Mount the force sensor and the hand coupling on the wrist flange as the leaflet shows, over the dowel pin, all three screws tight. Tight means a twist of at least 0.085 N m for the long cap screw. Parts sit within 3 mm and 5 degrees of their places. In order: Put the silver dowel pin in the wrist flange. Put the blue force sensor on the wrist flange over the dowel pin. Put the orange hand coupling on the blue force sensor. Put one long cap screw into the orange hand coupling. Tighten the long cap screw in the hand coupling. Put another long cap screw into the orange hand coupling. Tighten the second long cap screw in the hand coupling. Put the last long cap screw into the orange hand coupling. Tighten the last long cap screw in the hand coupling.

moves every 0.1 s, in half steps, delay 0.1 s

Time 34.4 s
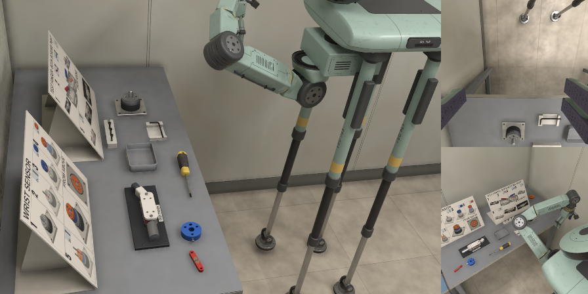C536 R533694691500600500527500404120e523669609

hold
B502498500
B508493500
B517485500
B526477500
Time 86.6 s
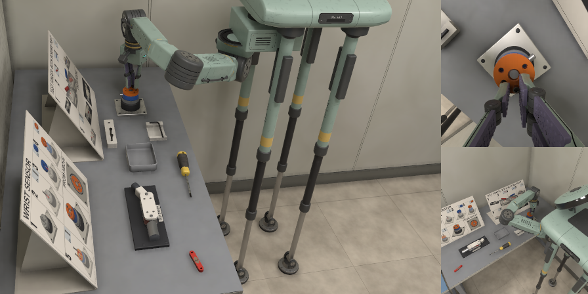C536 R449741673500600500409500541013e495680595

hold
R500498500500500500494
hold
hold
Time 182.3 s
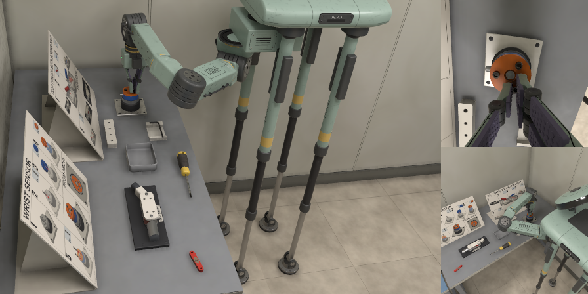C536 R450741665500600500596500527006e498693590

R500502500500618500500
R500502500499618502500e503498499
R500502500499618502500e497502503
R500502500500620500500e499496502
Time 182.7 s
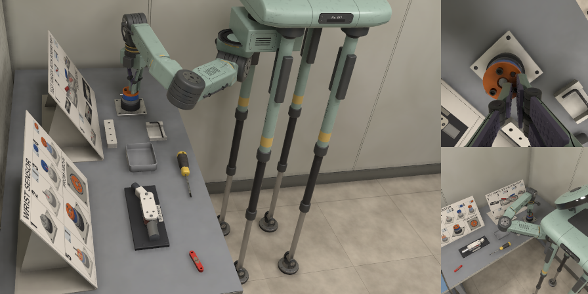C536 R450741665500600500585500447005e498694590

R500502500498620499500e500496500
R500502500498618499500e498502499
R500502500500618500500e502494501
R501502498500618500500
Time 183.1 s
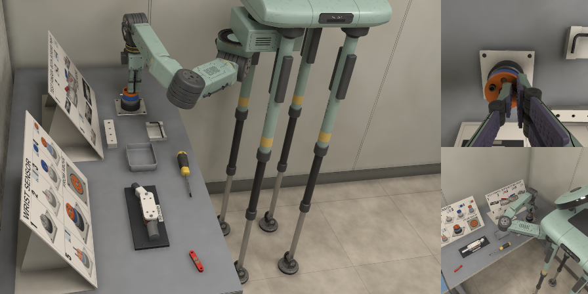C536 R450741665500600500517500401005e498694590

R501502498500618500500
R501502498500616500500
R501502498500610500500
R501502498499574502500
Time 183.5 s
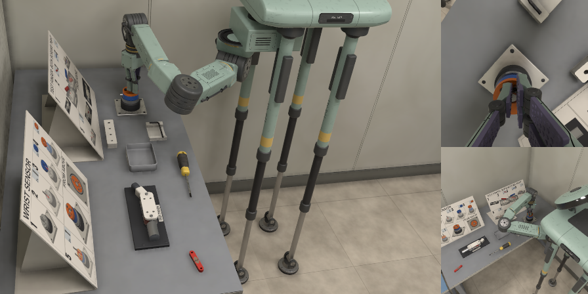C536 R450741665500600500438500421005e497698590

hold
hold
hold
R498492499498500499507
R499484497498496499500
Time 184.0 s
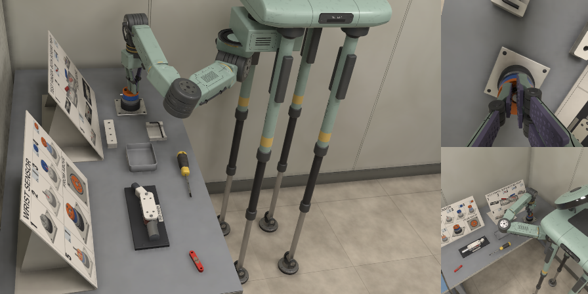C536 R450741665499600500422500437005e496702590

R499484497500476500500e507478498
R500494500500450500500e509472499
R499500502500416500500
R499500502500392500500
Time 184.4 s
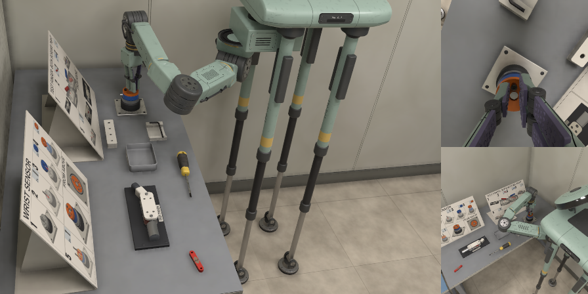C536 R450738665500600500434500425013e496698590

R500500500500382500500
R498500499502378501500
R498500499502374501500
R500500500500378500500e521444507
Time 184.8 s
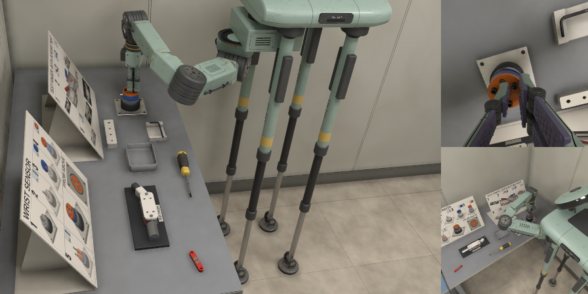C536 R450738665500600500509500400013e499689590

R500500500500378500500
R500500500500378500500e515466505
R500500500502378501500e508486503
R500500500499378502500e499506497
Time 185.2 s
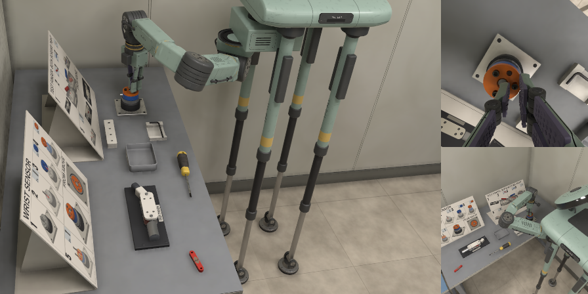C536 R450739665500600500582500443013e503679592

R501498498499378502500e503500499
R500500500500378500500e499506497
R500500500500376500500e502494501
R500500500500378500500e500500500
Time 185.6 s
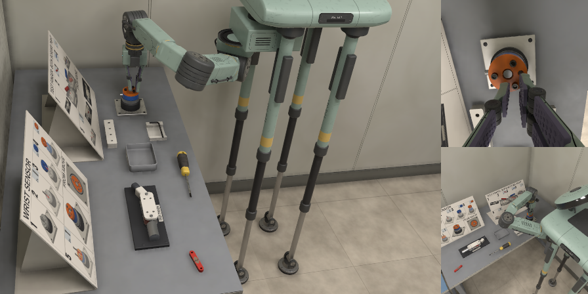C536 R450738665500600500596500528013e503679592

R501500498500376500500e503502499
R500500500502376501500e503502499
R500500500500374500500e499506497
R500500500500376500500e502496501
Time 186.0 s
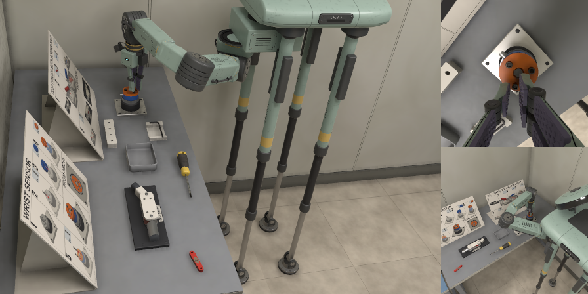C536 R450739665500600500541500591013e503679592

R500500500500374500500e500500500
R500500500500376500500e504492501
R500500500500380500500e498504499
R500502500500380500500e499498502
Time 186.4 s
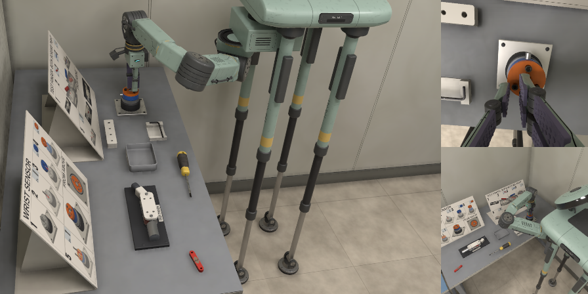C536 R450738665500600500456500590013e503679592

R502508501500400500500e498514495
R503514499500428500500e497516497
R503512499500462500500e496512499
R500504500500486500500e500500500
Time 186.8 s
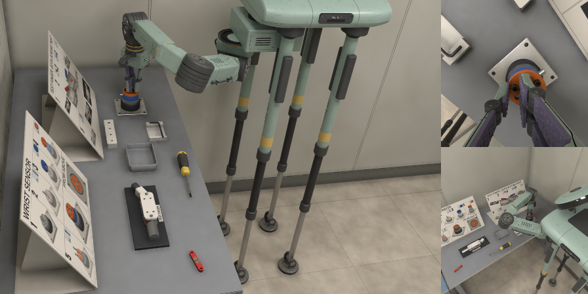C536 R450740665500600500408500540013e503681591

hold
R500500500
R500500500500500500494
hold
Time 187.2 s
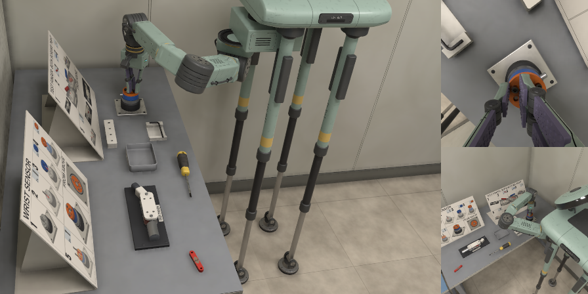C536 R450741665500600500406500534013e503681591

hold
hold
R501502498500510500500
R501502498500550500500
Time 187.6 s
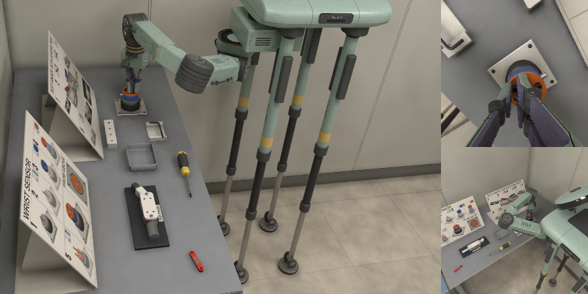C536 R451740665500600500406500534006e503681591

R499502497498592499500
R499502497498616499500e479550495
R499502497500626500500
R498502499500624500500
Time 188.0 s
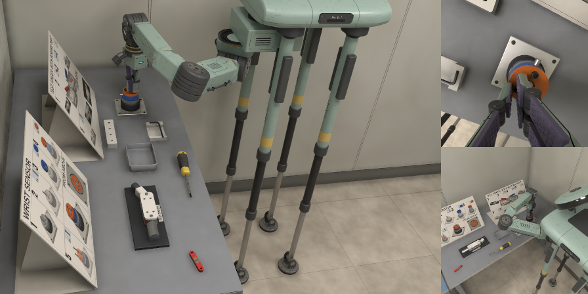C536 R450740665500600500446500584006e501687590

R498502499500622500500e489524500
R498502499500624500500e496510501
R500502500500626500500e502496501
R500502500500624500500e499498502
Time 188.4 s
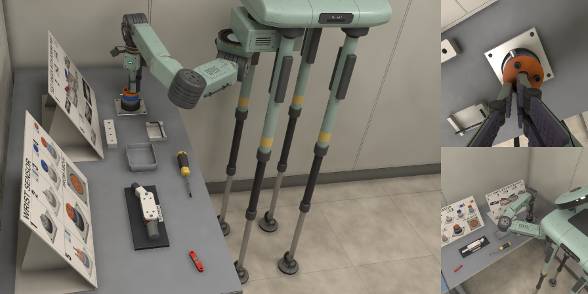C536 R450740665500600500530500595006e499693590

R500502500500622500500e497504501
R500502500500622500500e499498502
R499502502500624500500
R499502502498624499500e497496501
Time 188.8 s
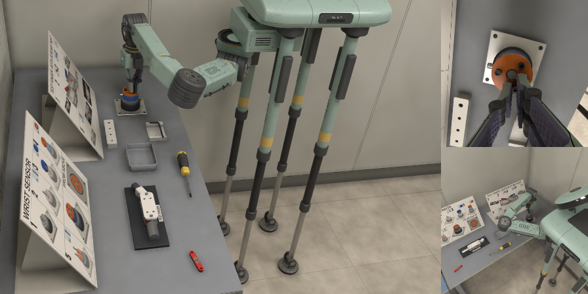C536 R450741665500600500592500538005e499693590

R499502502498624499500e496502501
R501502503500622500500e502492501
R502502501501626498500e500502500
R502502501500622500500e499500502
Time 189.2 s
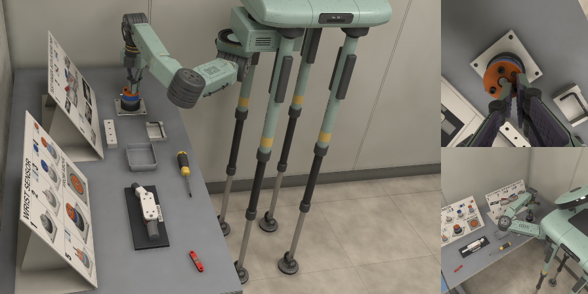C536 R450741665500600500589500453005e498693590

R502502501500624500500e500502500
R502502501500622500500e498508499
R502502501500624500500e499500502
R502502501498626499500e496508501
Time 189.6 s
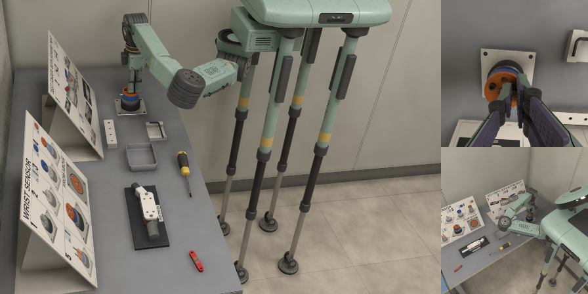C536 R450741665500600500520500402005e498693590

R502502501498622499500
R503502499501624498500
R503502499501616498500
R502502501500574500500
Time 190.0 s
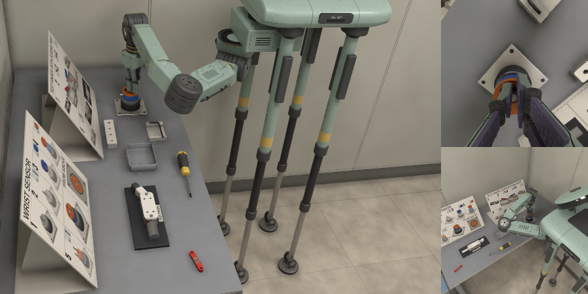C536 R450741665500600500438500422005e496698590

R500502500500528500500
hold
hold
R500494500500500500507
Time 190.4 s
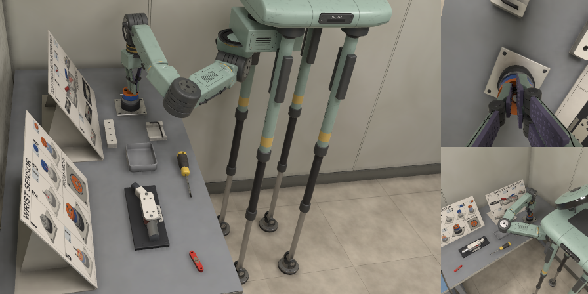C536 R450741665500600500422500438005e495701590

R498486499500496500500
R498486499500476500500
R500494500500450500500
R500500500500418500500
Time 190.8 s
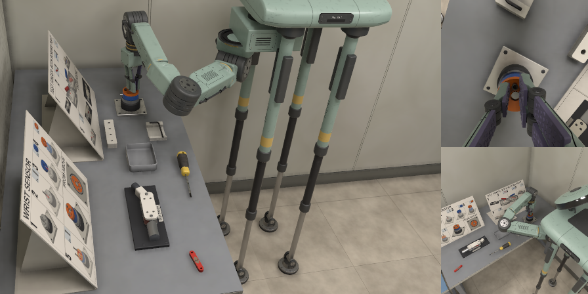C536 R450739665500600500429500430013e495700590

R500500500500392500500e517452500
R500500500500382500500
R500500500500378500500
R500498500502378501500
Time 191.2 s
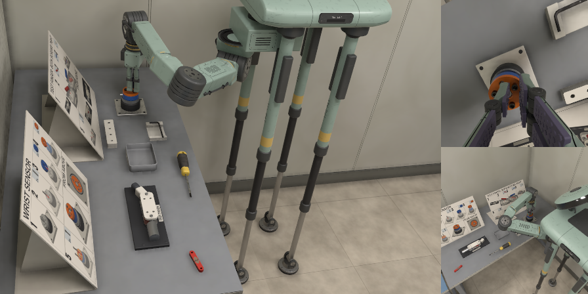C536 R450739665500600499496499400013e498691590

R498498499502376501500
R500500500500376500500
R500500500500378500500
R500500500500378500500e509480503
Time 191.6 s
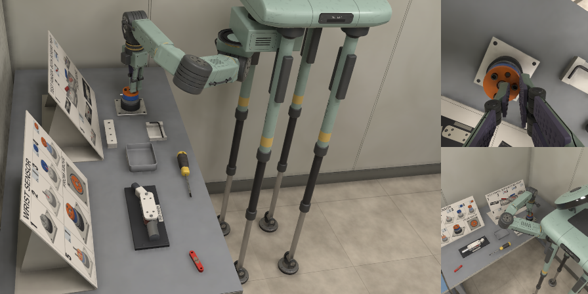C536 R450739665500600499574499433013e502682591

R501500498499376502500e501506496
R498500499501378503500e501506498
R498500499499376502500e499506497
R500500500500376500500e502496501
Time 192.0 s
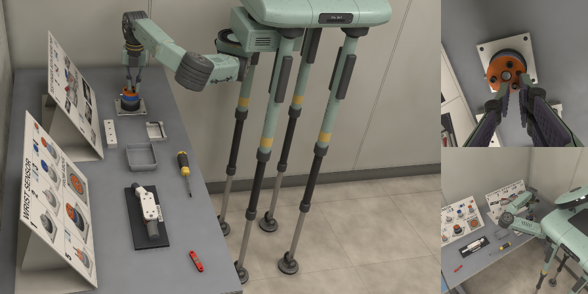C536 R450739665500600500599500515013e503679592

R500500500500378500500e501502498
R501500498500376500500e505496498
R500500500502378501500e501506498
R500500500500378500500e502494501
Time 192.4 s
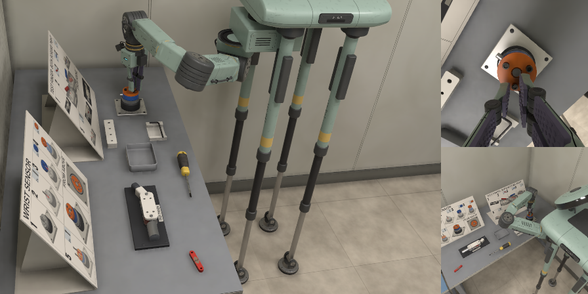C536 R450739665500600500553500585013e503679592

R502500501500376500500e500500500
R502500501500376500500e500500500
R500500500500378500500e500502500
R500500500500376500500e498506499
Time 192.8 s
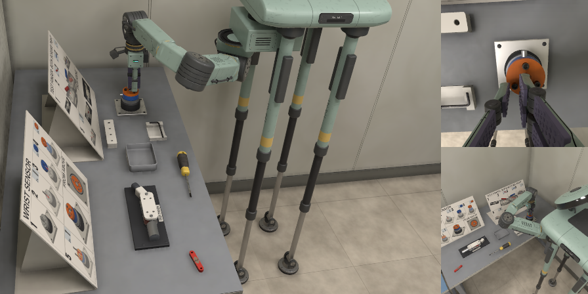C536 R450739665500600500468500595013e503679592

R500502500500382500500e500500500
R502508501500402500500
R503514499500430500500e502496501
R503512499500464500500e499510497
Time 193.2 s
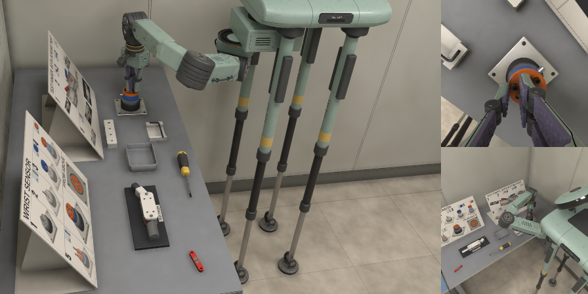C536 R451740665500600500411500547013e504678592

R500506500500486500500e497512497
hold
hold
R500500500500500500494
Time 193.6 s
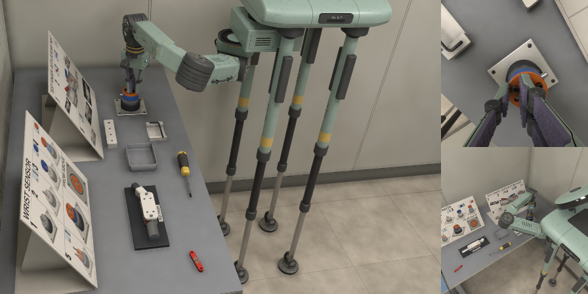C536 R451741665500600500407500537013e503679592

hold
hold
hold
R500500500500508500500
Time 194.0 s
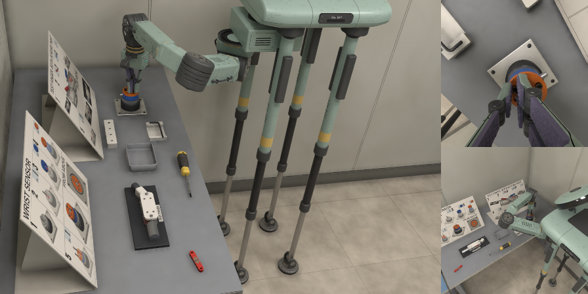C536 R451741665500600500407500536006e503679592

R501500498500548500500
R501500498500592500500
R501500498500618500500
R498500499500622500500
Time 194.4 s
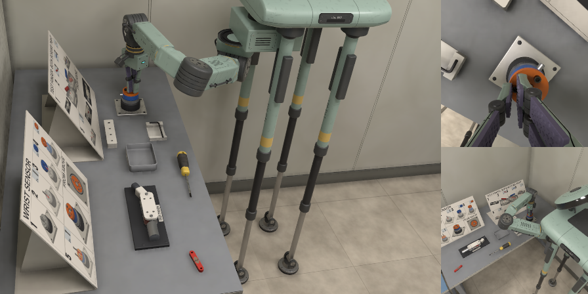C536 R450741665500600500431500572006e502683591

R498500499500622500500e480552495
R498500499500624500500
R498500499500622500500e494516500
R498500499500624500500
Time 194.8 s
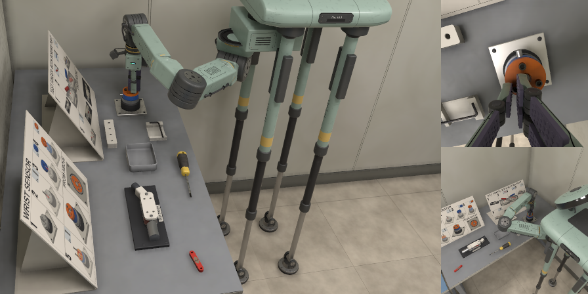C536 R450741665500600500510500599006e499693590

R498500499500624500500e499494504
R499500502500620500500e499494502
R499500502500622500500e499494502
R499500502500622500500e497500501
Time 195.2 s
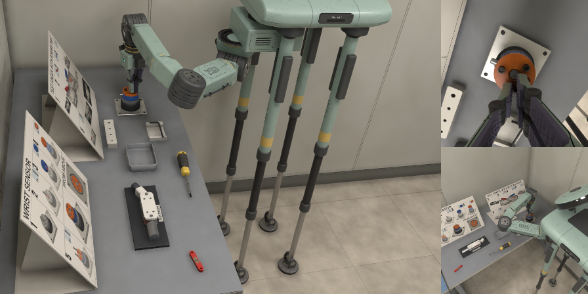C536 R450741665500600500583500556005e498693590

R499500502500620500500e496506501
R499500502500624500500e500496500
R499502502500624500500
R501502503500620500500e500500500
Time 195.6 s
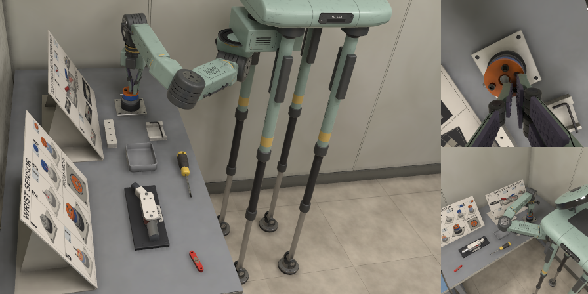C536 R450741665500600500596500472005e498693590

R502500501500622500500e500502500
R502500501500624500500e500502500
R502500501500624500500e503498499
R502500501500622500500
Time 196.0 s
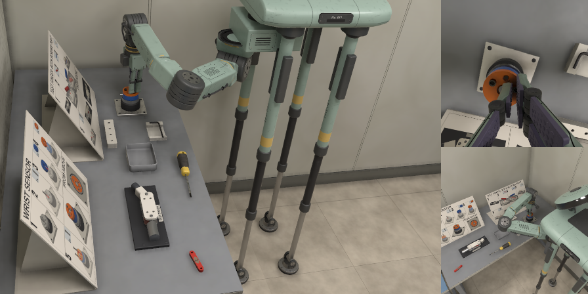C536 R450741665500600500540500409005e498694590

R502502501500622500500e501492503
R502502501498624499500
R503502499498622499500e494520498
R503500499500614500500
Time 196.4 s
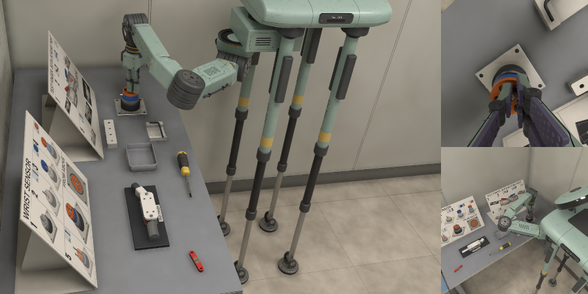C536 R450741665500600499457499410005e498694590

R503500499501574498500
R500500500500530500500
hold
R500500500500500500500
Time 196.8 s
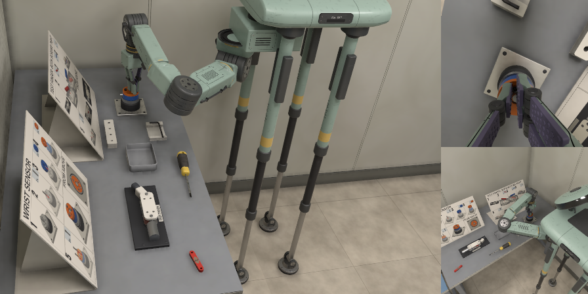C536 R450741665500600500422500437005e496699590

hold
R500500500500500500507
R500492500
R498484499500496500500
R498486499500476500500
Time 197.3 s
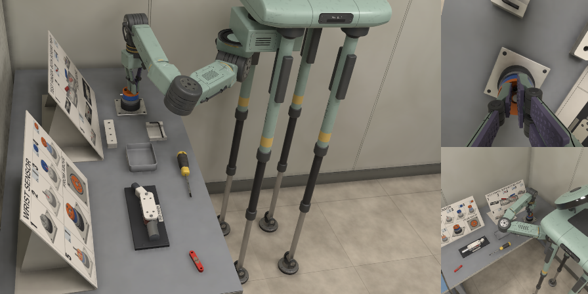C536 R451740665500600500422500437010e496699590

R500496500500452500500
R500500500500418500500
R500500500500392500500
R500500500502380501500e520450503
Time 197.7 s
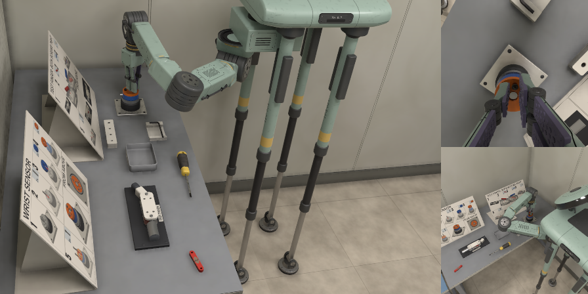C536 R450739665500600499447499415013e497695590

R500500500502378501500
R501500498500376500500
R498500499500378500500
R498500499500378500500e515462505
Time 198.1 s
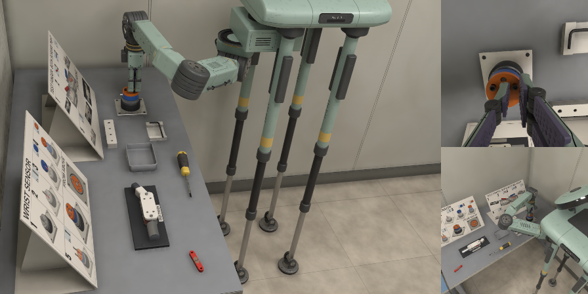C536 R450739665500600499530500405013e501684591

R500500500502376501500e509480503
R500498500502376501500e504494501
R500500500500376500500e503498499
R500500500500378500500e499506497
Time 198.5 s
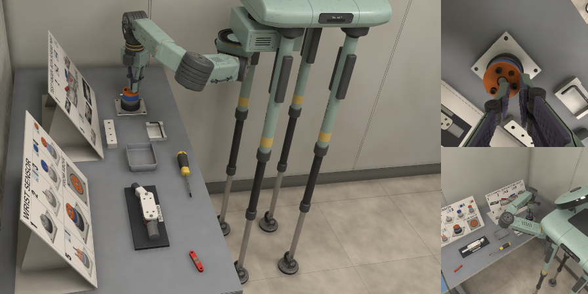C536 R450739665500600500592500462013e503679592

R500500500500376500500e502498501
R500500500499376502500e503500499
R501500498499378502500e504494501
R500500500500378500500e499504497
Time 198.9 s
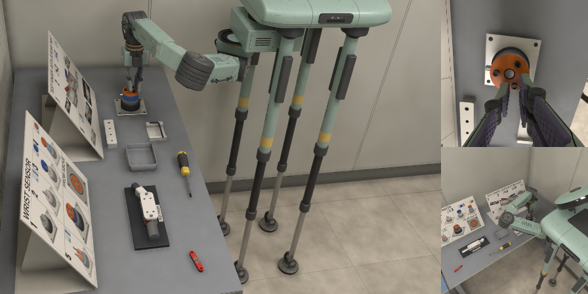C536 R450739665500600500588500547013e503679592

R500500500500376500500e498502499
R500500500500378500500e499506497
R500500500500376500500e504494499
R500500500500376500500e503498499
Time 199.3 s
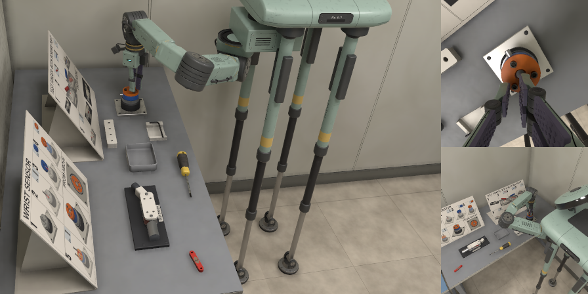C536 R450739665500600500521500598013e503679592

R500500500500378500500e501504496
R500500500500378500500e501500498
R502502501500382500500e499508497
R502508501500400500500e499508497
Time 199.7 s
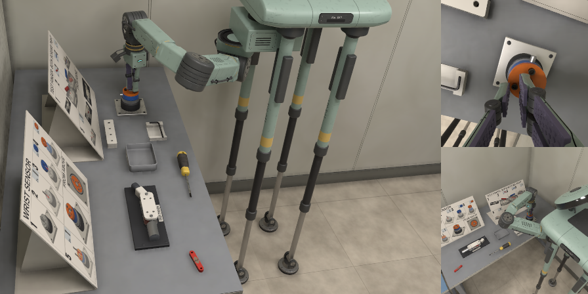C536 R450739665500600500438500579013e503679592

R502514501500428500500e501502498
R503510499500462500500
hold
hold
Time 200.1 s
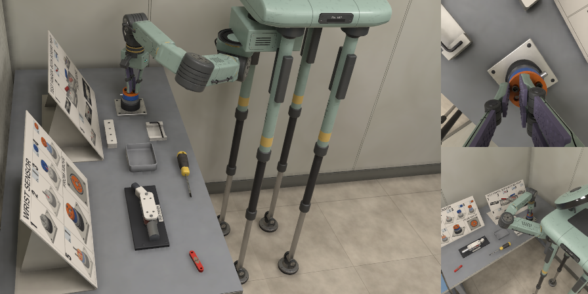C536 R451741665500600500407500536013e503679592

R498500499
R498500499500500500494
hold
hold
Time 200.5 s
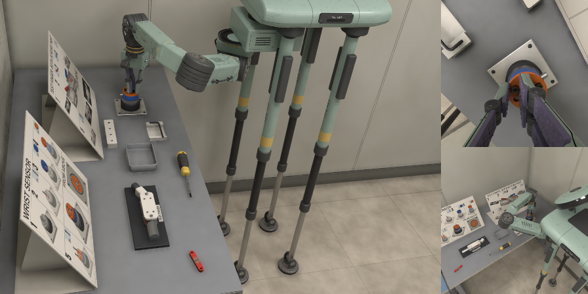C536 R451741665500600500406500535013e503679591

hold
R500500500500508500500
R500500500500548500500
R500500500500594500500
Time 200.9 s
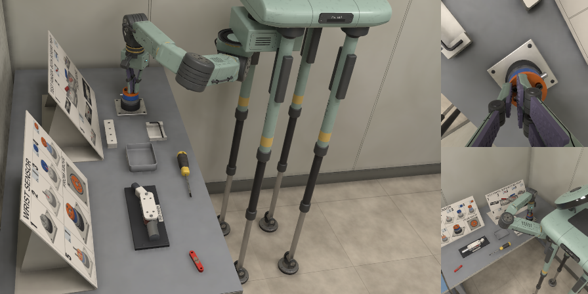C536 R451741665500600500407500536006e503680591

R498500499500620500500
R498500499500624500500
R498500499500624500500e480554495
R498500499500624500500
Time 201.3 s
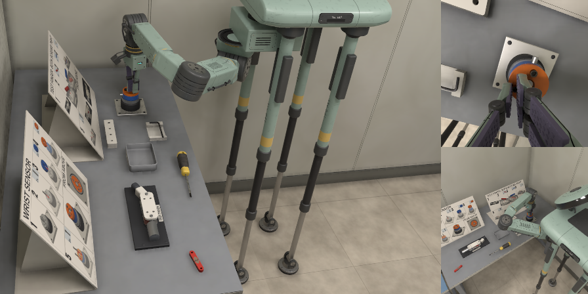C536 R450741665500600500456500590006e500688590

R498500499500624500500e494516500
R497500501500624500500
R497500501500624500500e502490501
R497500501500622500500e500498500
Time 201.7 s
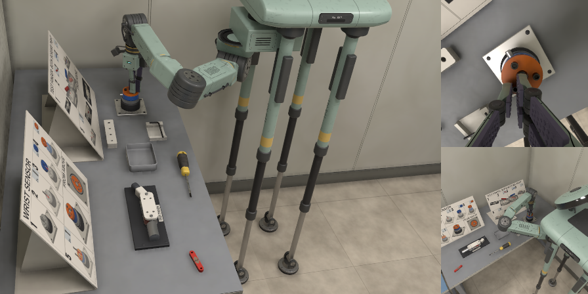C536 R450741665500600499541500591006e498694590

R497500501500620500500e500498500
R497500501500624500500e500498500
R497500501500626500500
R499500502500624500500e500498500
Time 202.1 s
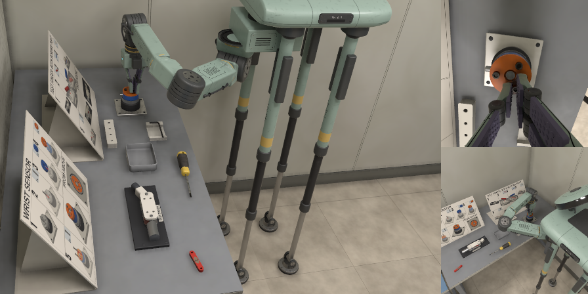C536 R450741665500600500596500527005e498693590

R499500502500622500500e501502498
R499502502500620500500e502492501
R499500502500622500500e500500500
R499500502500622500500e498506499
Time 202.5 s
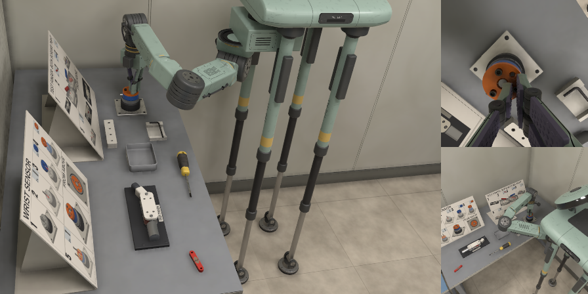C536 R450741665500600500582500443005e498694590

R500500500500622500500e503498499
R500500500500622500500
R500500500500624500500e502494501
R500500500500624500500e499498502
